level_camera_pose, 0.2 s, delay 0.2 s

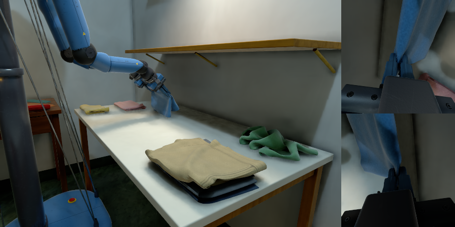R -20 204 1272, 61 70 39, 59 -72 37, 8. L -118 204 1424, 61 70 39, -59 72 -38, 9. Base. Camera 350, 0 25 97, 100 0 0
R495551568561570539559428537008 L471551606561570539441572462009 B500500500

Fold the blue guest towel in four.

R490556564563567540557426536001 L465556603563567539443574464001
